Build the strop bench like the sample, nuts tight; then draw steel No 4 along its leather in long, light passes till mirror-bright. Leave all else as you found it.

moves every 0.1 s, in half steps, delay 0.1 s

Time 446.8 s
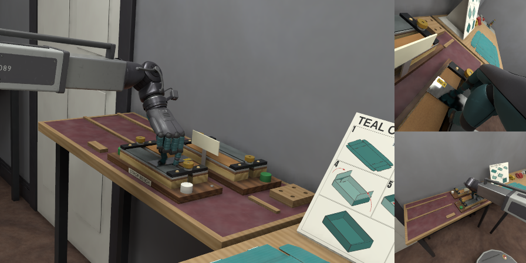C516 R484613581501600499561498421015t515522622i516572623m507532570r492528565l484531557e446560584

R468502543
R466502543
R468502543
R472502538
R481502524
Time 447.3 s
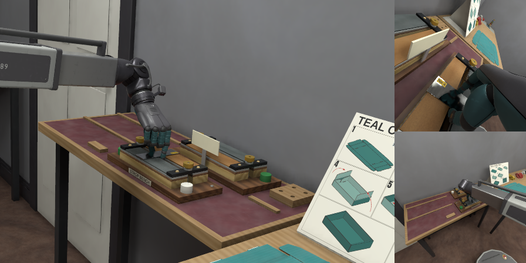C516 R475614593502600498561498421015t515522622i516572623m507532570r492528565l484531557e438561594

hold
hold
hold
R502488499
R500474500500496502500
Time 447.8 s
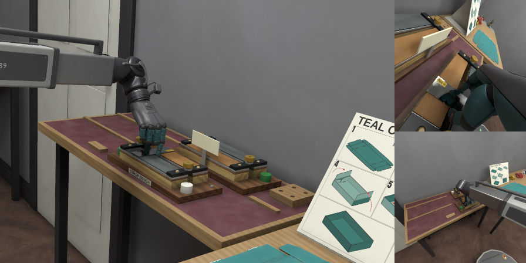C516 R474613594501600499561498421015t515522622i516571623m507532570r492528565l484531557e438560595

R493460504500490500500
R485454511500484500500
R474462514500474500500
R464478513500468500500
R455490513500464500500
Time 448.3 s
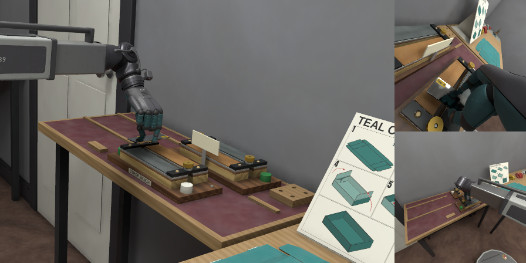C516 R468604597502600499575498434015t515522622i516571623m507532570r492528565l484531557e429552593

R451498512500462500500
R450504510502462500500
R450506510502462500500
R452508510500462500500
R453512513500462500500
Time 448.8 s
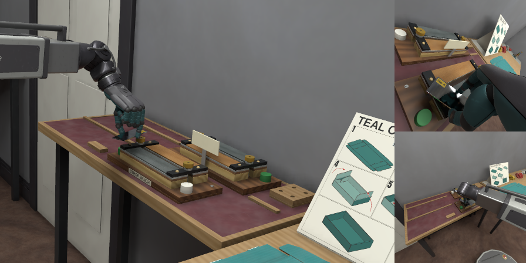C516 R454605601502600499593498464015t515522622i516571623m507532570r492528565l484531557e413553586

R456516518502462500500
R459516523501462502500
R464516528500462502500
R469516533500462500500
R474516539502462500500
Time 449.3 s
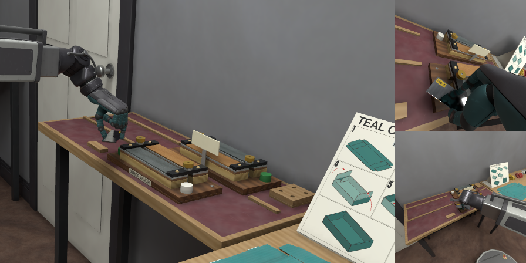C516 R443609608502600499600498500015t515522622i516571623m507532570r492528565l484531557e403556583

R477518542502462500500
R480518546502462500500
R481516549502462500500
R481516549502462500500
R482516547500462500500
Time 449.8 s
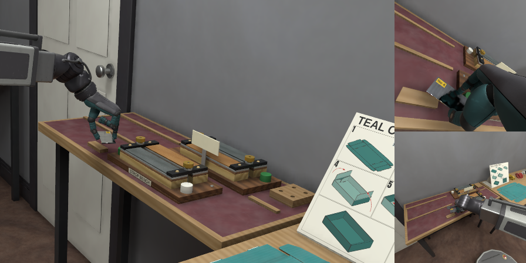C516 R437614621502600501594498535015t515522622i516571623m507532570r492528565l484531557e400560585

R481518543500464500500
R478518538501466502500
R480520530501472502500
R484522521502478500500
R491524510502486500500
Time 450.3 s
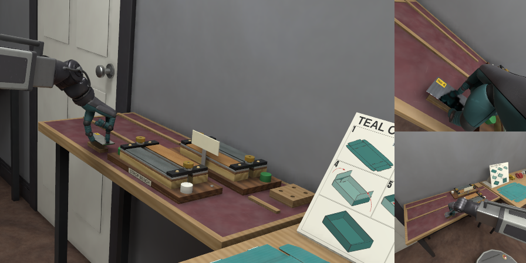C516 R431620630502600501580498560015t515522622i516571623m507532570r492528565l484531557e400565588

R497522503
R502514500500498502500
R502504499
hold
hold
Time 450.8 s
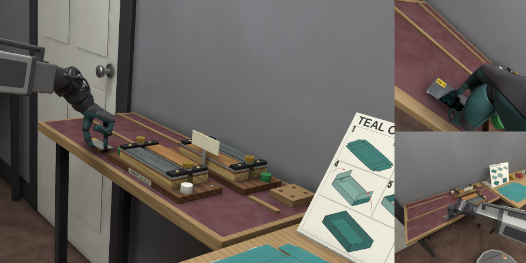C516 R430623631501600501578498562015t515522622i516571623m507532570r492528565l484531557e400567588

hold
R502502499
R500504498
R500504498
R502504499
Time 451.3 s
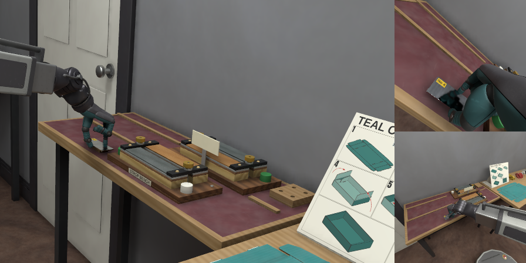C516 R430624631501600501578498562015t515522622i516571623m507532570r492528565l484531557e400568588

R502504499
R502500499
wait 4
R502500500
Rt501514497i501485498r500500498
Rt500507499i500493499r500500499
Rt500499500i501500500r500500501
Ri501501500r500500501
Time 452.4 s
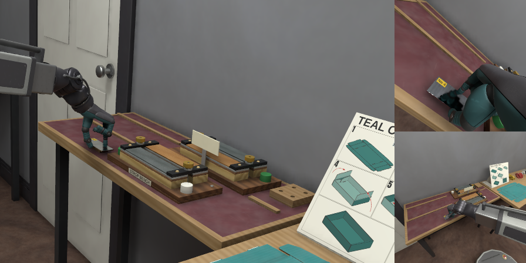C516 R430624631501600501578498562016t515521622i515572623m507532570r492528565l484531557e400568588

Rt500499500r499500500
Ri500501500r500500499
Rt500498500i500502500
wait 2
Ri499501500m500501508r499501505l499500506
Rm500502509r499501506l499500505
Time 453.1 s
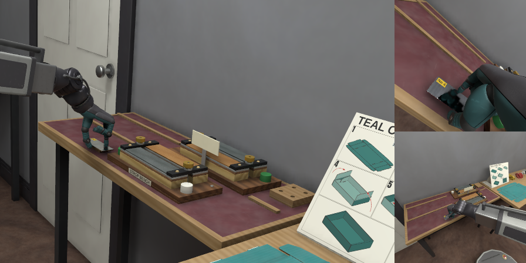C516 R430624631501600501578498562021t515518622i516575623m507532570r492528566l484531557e400568588

Rm500502509r500500506l499501509
R502498499t500501500m500501503r500501503l500500504
R502490499t500498500i500503500m500501503r500501503l500500506
R502480499m500501503r500501503l500500505
R501468496r500501503
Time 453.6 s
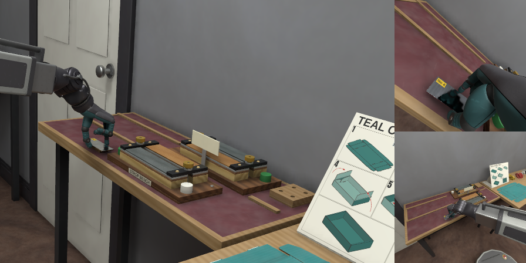C516 R430622631501600501578498562023t515518622i515578623m507534580r492530574l482531566e400566588

R500456494t500497500i500502500m500501503r500501502
R497444489t500494500i500505500m500501503r499501501l500501502
R492434482t500494500i500506500m500501503
R491430477m500501503
R491434479l500501501
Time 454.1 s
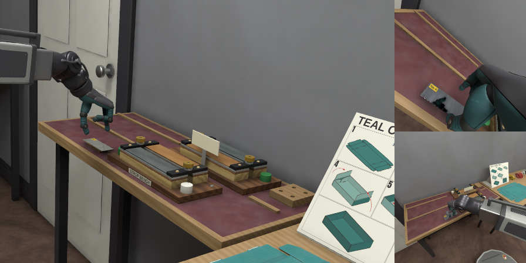C516 R428608628501600501578498562034t515511622i515584623m507536585r491531578l482532570e398554584

R494444482
R496456484
R499472489500500500500
hold
hold
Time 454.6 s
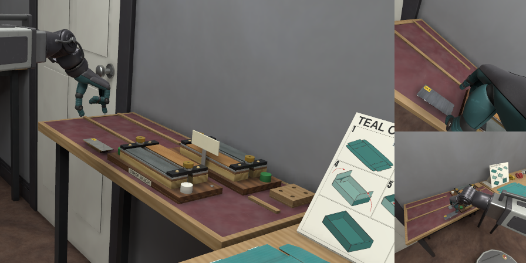C516 R427596624502600501578498562035t515510622i515585623m507536586r491531578l482532570e396546580

hold
hold
hold
hold
hold
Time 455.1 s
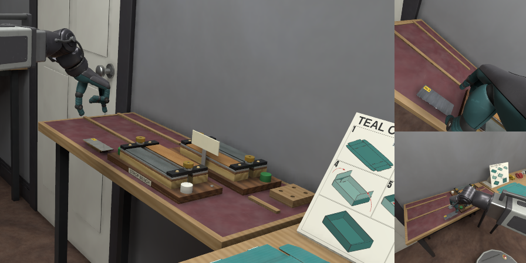C516 R427596624502600501578498562035t515510622i515585623m507536586r491531578l482532570e396546580

hold
hold
hold
hold
hold
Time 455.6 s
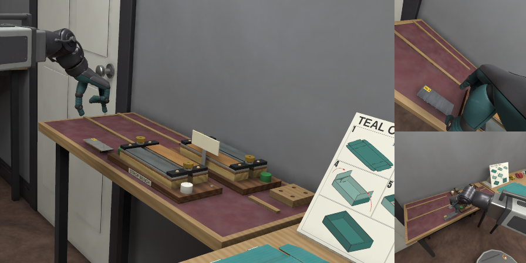C516 R427596624502600501578498562035t515510622i515585623m507536586r491531578l482532570e396546580

done
